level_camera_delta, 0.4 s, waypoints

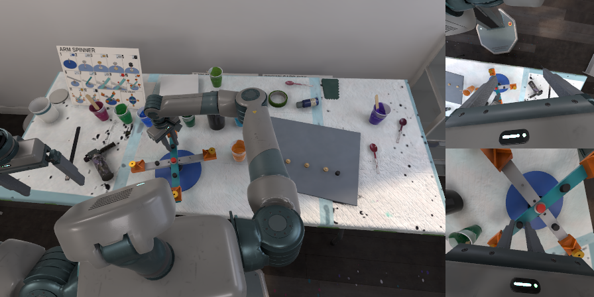R -287 993 617, 0 100 0, -66 0 -75, 30. L -473 614 277, 0 100 0, -98 0 -18, 128. Base. Camera 1098, -6 86 51, 100 7 0

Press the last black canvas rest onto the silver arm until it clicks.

R525455496 L500500500500500500500 B500500500
